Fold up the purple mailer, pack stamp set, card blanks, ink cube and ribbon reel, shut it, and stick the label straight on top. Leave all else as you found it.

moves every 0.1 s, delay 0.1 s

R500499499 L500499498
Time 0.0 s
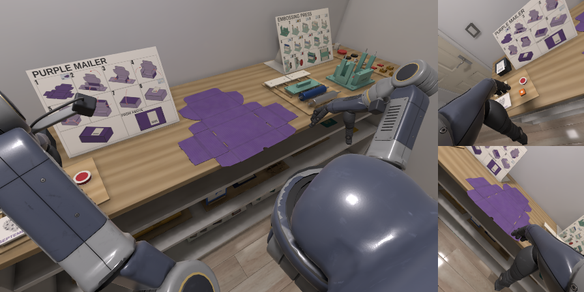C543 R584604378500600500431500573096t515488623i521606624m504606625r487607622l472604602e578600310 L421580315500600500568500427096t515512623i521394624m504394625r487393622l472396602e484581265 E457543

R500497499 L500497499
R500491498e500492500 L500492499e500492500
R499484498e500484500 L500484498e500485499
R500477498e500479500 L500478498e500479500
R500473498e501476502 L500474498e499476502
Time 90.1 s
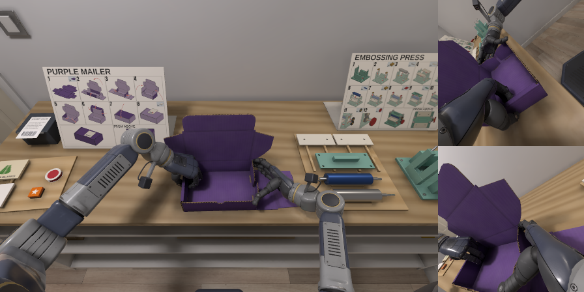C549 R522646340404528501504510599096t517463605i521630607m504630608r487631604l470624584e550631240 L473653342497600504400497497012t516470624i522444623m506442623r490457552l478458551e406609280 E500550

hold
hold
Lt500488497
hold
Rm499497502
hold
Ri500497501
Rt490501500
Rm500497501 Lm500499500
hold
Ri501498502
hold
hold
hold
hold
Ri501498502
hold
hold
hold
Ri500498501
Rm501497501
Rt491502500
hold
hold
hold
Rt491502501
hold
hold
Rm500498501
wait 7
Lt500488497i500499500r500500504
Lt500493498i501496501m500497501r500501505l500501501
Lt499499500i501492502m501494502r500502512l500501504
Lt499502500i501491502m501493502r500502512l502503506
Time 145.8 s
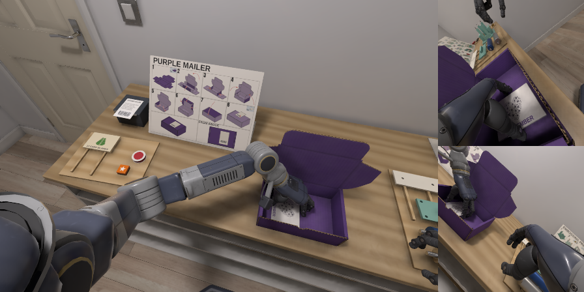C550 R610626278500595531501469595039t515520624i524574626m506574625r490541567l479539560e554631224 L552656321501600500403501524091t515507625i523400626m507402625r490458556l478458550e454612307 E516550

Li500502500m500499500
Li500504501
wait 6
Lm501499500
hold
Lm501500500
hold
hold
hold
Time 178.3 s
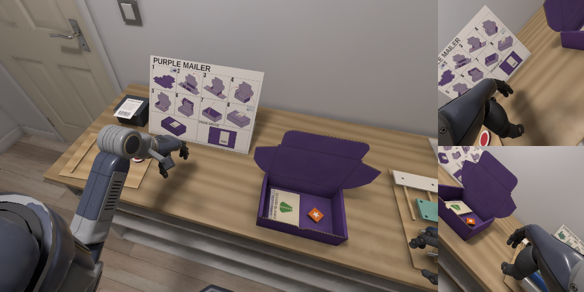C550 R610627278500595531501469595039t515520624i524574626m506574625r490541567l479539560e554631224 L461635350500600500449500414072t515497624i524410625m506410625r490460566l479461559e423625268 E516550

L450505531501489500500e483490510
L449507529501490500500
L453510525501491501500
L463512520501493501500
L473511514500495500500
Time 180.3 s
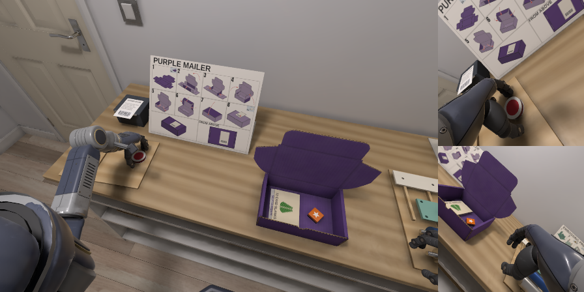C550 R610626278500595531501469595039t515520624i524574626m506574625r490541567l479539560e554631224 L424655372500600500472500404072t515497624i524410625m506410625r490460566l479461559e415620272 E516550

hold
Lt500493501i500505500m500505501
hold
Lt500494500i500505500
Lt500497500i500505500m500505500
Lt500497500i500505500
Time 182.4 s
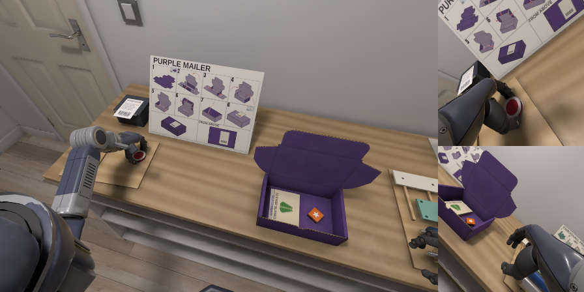C550 R610626278500595531501469595039t515520624i524574626m506574625r490541567l479539560e554631224 L424655372500600500472500404044t515481624i524426625m506418624r490460562l479461556e415620272 E516550

Lr500500497l500500498
hold
Lt501490499i499511498m500502500r500499497l500499498
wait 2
Lr499499499l500499499
L500499498
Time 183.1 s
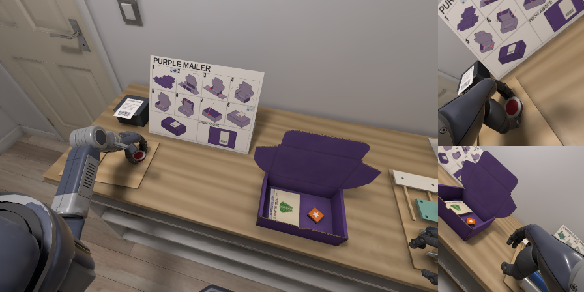C550 R610626278500595531501469595039t515520624i524574626m506574625r490541567l479539560e554631224 L424655372500600500472501404042t515480624i524426626m506422624r490459557l479460552e415620272 E516550

L500496498
L500491499i499513498r500498499l500499499
L500485499
L500481499
L500478499
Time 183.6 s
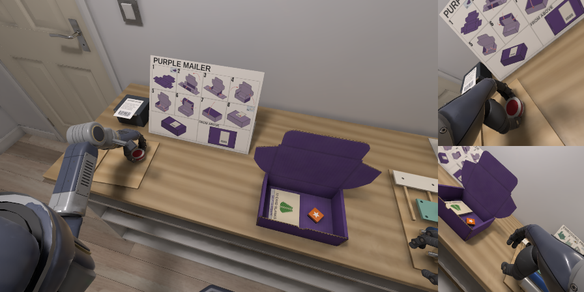C550 R610626278500595531501469595039t515520624i524574626m506574625r490541567l479539560e554631224 L424650372500600500472500404042t514481625i524427626m506422624r490457556l478458551e415620273 E516550

L500482500t502491498i498510498m500499500
Lt502494499i499508498m500498500
L501498499t502495499m500497500r500500501l501501501
Lt502493499r500501502l501501502
Lt502491499m500500501
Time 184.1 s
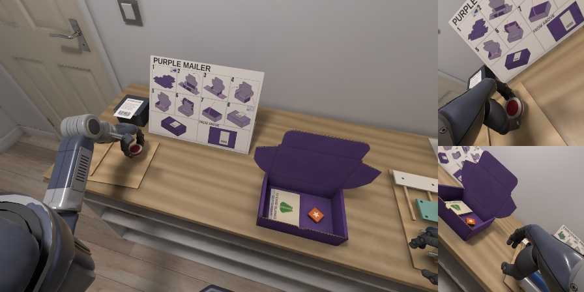C550 R610626278500595531501469595039t515520624i524574626m506574625r490541567l479539560e554631224 L424645372500600500472500404044t515483624i524428626m506420624r490457556l478458551e413618274 E516550

L506495495500501500500t502489499i498508499r499500500l500499500
L518488489500503500500t502488498i498509498m500502500r500499499l500500499
L531484482500506500500t502487498i498510498m500503499r500499498e504504495
L542482476500508500500t502488498i499511498m500502499l500500499e506505494
L548484472500509500500e511508493
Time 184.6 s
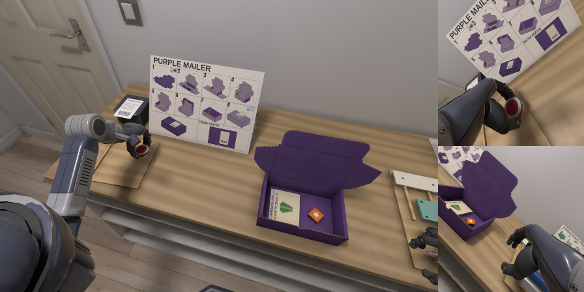C550 R610626278500595531501469595039t515520624i524574626m506574625r490541567l479539560e554631224 L434639366500600500466500406042t515481624i524427626m506422624r490457556l478459552e414619273 E516550

L550490469500509500500e515510491
L549494468500509500500e517511489
L548495466499508500500e519510489
L549496465499509500500e521510489
L549497466500509499500e521509489
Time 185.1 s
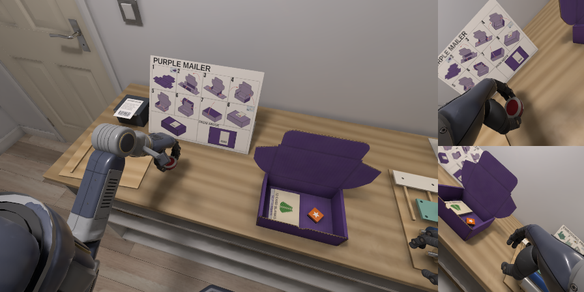C550 R610626278500595531501469595039t515520624i524574626m506574625r490541567l479539560e554631224 L462635349500600500451500413042t515481624i524427626m506422624r490457556l478458551e423625267 E516550

L549497467500509499500
L550498468500509500500
L551498471500509500500
L553498474499510500500
L555499478499512500500e494494532
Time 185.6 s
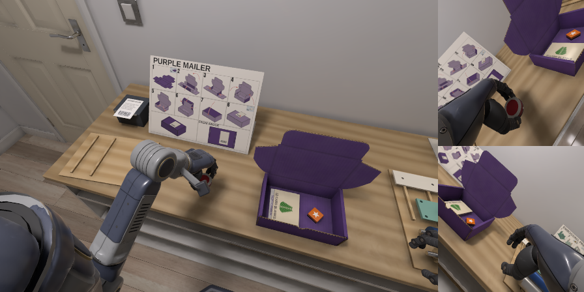C550 R610626278500595531501469595039t515520624i524574626m506574625r490541567l479539560e554631225 L490634332500600500436500423042t515481624i524427626m506422624r490457556l478458551e434629263 E516550

L555500484500513499500e495490543
L556500489500515499500
L557500491500517499500
L558500493500518499500
L558500494500517499500
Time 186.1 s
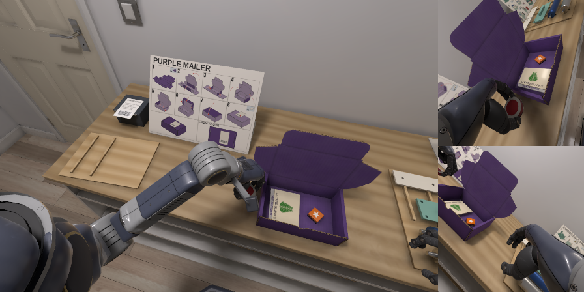C550 R610626278500595531501469595039t515520624i524574626m506574625r490541567l479539560e554631224 L522634324499600500417499444042t515481624i524427626m506422624r490457556l478458551e435623287 E516550

L558503495500512499500e532480537
L557509497500506499500e536483528
L545517498e529491513
L526526498e514502498
L510529500e502507491
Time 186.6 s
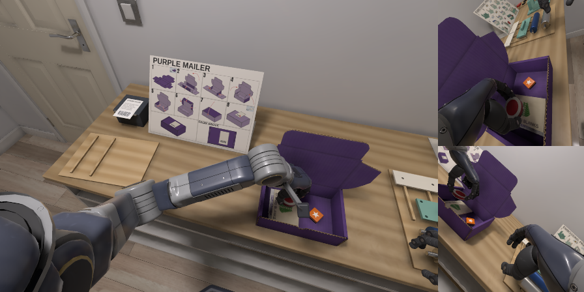C550 R610627278500595531501469595039t515520624i524574626m506574625r490541567l479539560e553631224 L550640321499600499409498458042t515481624i524427626m506422624r490457556l478458551e452614305 E516550

L501526501e496508490
L498520501e495507491
L498515500e496505493
L499509500501500499500e498503496
hold
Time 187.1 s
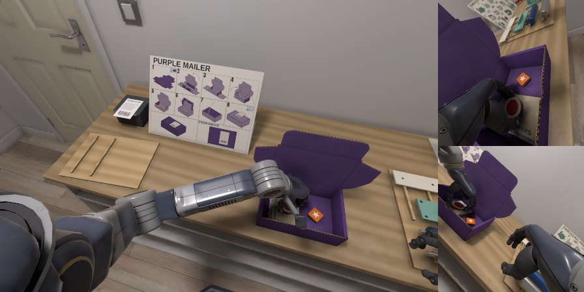C550 R610627278500595531501469595039t515520624i524574626m506574625r490541567l479539560e553631224 L552652321500600499409500458042t515481624i524427626m506422624r490457556l478458551e452617301 E516550

hold
hold
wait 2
L498500500
hold
hold
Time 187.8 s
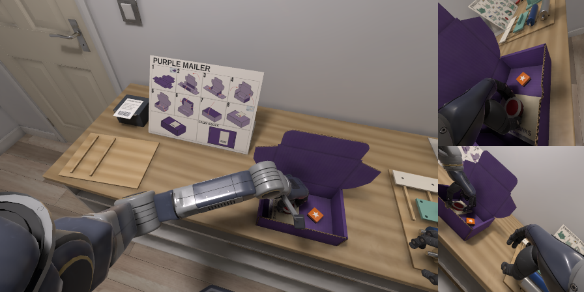C550 R610627278500595531501469595039t515520624i524574626m506574625r490541567l479539560e553631224 L552652322500600500409500458042t515481624i524427626m506422624r490457556l478458551e452617300 E516550

hold
Lt501495499i499506499
Lt500499500i500501500
Lt500501500i500498500m500498500
Lt500502500i500497500m500497500
Lt500503500i500496500m500495500
Lt500508500i500489500m500492501r500501502l500501501
Li499488499m500495501r500503503l500500503
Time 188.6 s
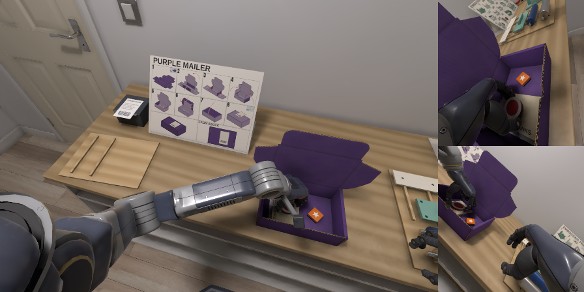C550 R610627278500595531501469595039t515520624i524574626m506574625r490541567l479539560e554631224 L552652322500600500409500458048t515484624i524424626m506418624r490457556l478458551e452617300 E516550

Li499489499m500499501r500502506l500501504
Lt500502500i499495499
Li500501500r500500503l501502505
Li500503500r500500502l501502503
Lm500501500r500500502l501501503
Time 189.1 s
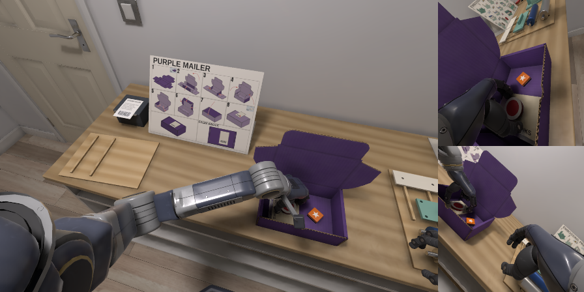C550 R610627278500595531501469595039t515520624i524574626m506574625r490541567l479539560e554631224 L552652322500600500409500458062t515491624i523413625m506415625r490460562l478460557e452617300 E516550

Li500502500r500500502l500500502
Lm500501500r500500502
L499497499r500500502l500500501
L499492499
L499484500
L499476500
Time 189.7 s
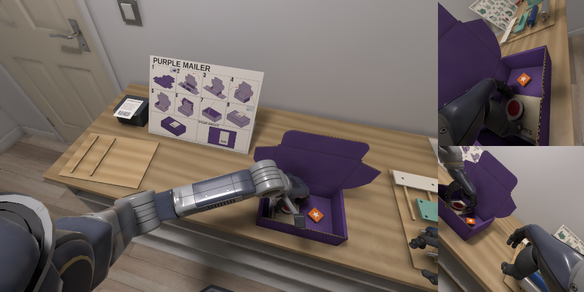C550 R610627278500595531501469595039t515520624i524574626m506574625r490541567l479539560e554631224 L552650321500600500409500458060t515491624i523415625m506416625r490460566l478461559e452617301 E516550

L491469500m500499500
L477465499
L462471501500498500500e477501497
L450484505500496500500e467509485
L444492508500495499500e464514472
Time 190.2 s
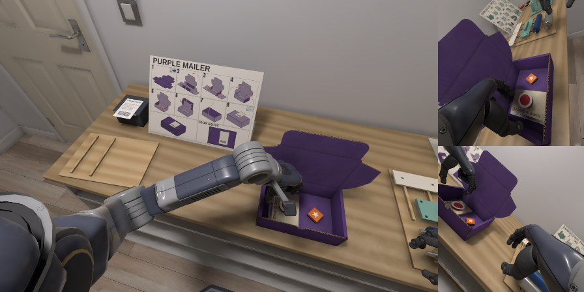C550 R610627278500595531501469595039t515520624i524574626m506574625r490541567l479539560e553631224 L540635322501600501410501456061t515491624i523415625m506415625r490460566l478461559e447616302 E516550

L442494508500494499500e467515465
L443493508501494499500e472513462
L444494508501494500500
L443494508500494500500
L443494508500494499500
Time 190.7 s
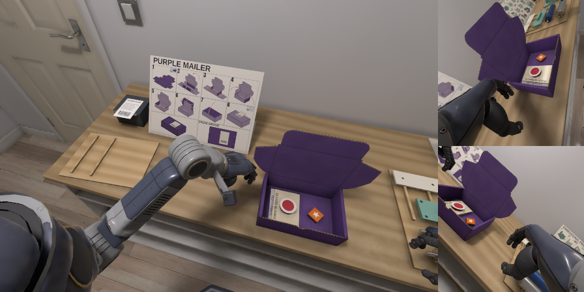C550 R610626278500595531501469595039t515520624i524574626m506574625r490541567l479539560e554631224 L509631328503600503416504446061t515491624i523415625m506415625r490460566l478461559e430623282 E516550

L443494508501494499500
L443494508501494500500e495503472
L443494508500494500500
L443494509500494499500
L449495508500495499500
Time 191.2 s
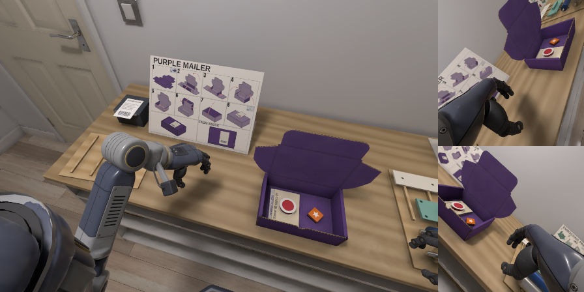C550 R610626278500595531501469595039t515520624i524574626m506574625r490541567l479539560e554631225 L477627333505600505423507436061t515491624i523415625m506415625r490460566l478461559e428627264 E516550

L458496506500495500500
L468496504501496500500
L477497503
L486499501500499500500
hold
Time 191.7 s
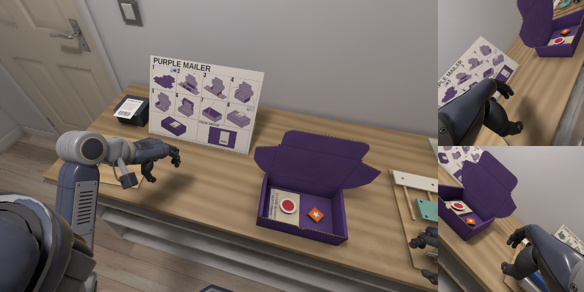C550 R610626278500595531501469595039t515520624i524574626m506574625r490541567l479539560e554631225 L459625336506600506428509432061t515491624i523415625m506415625r490460566l478461559e425626260 E516550

hold
hold
L500499499
B500499500
B498492501
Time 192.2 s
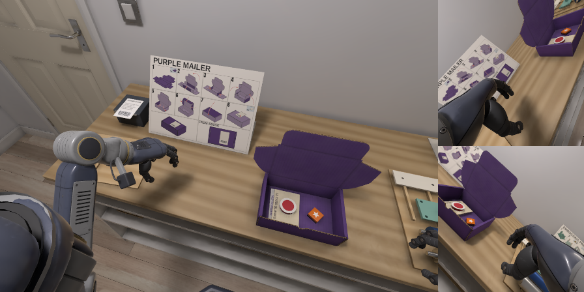C550 R610626278500595531501469595039t515520624i524574626m506574625r490541567l479539560e554631225 L458625336506600506428509431061t515491624i523415625m506415625r490460566l478461559e424626260 E516550

B495478502
B491464503
B488453504
B487448504
B488449504
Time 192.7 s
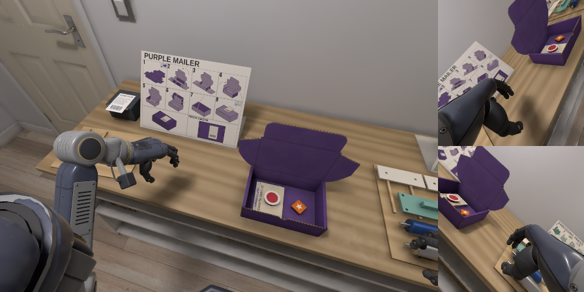C550 R611627278500595531501469595039t515520624i524574626m506574625r490541567l479539560e552631226 L459625335506600506428509431061t515491624i523415625m506415625r490460566l478461559e423626261 E516550

B490455504
B492465504
B495480502
hold
hold
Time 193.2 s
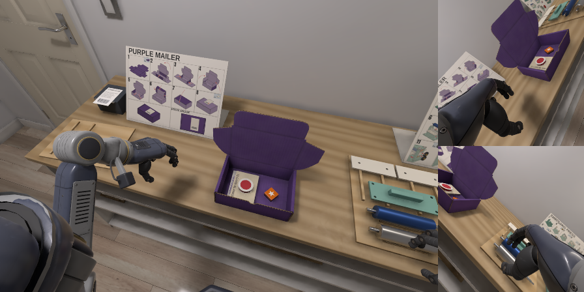C549 R609627279500595531501469595039t515520624i524574626m506574625r490541567l479539560e552631226 L457625336506600506428509431061t515491624i523415625m506415625r490460566l478461559e422626261 E516550

hold
hold
hold
hold
hold
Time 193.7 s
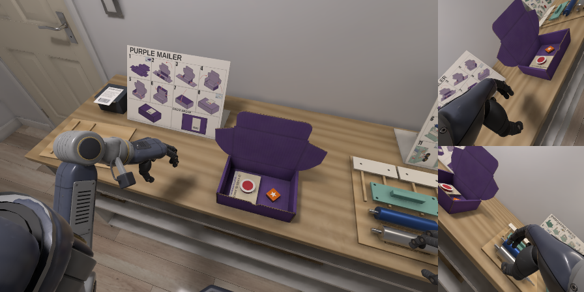C550 R610627278500595531501469595039t515520624i524574626m506574625r490541567l479539560e554631225 L458625336506600506428509431061t515491624i523415625m506415625r490460566l478461559e424626260 E516550

L499500500
hold
hold
E495500
E476500
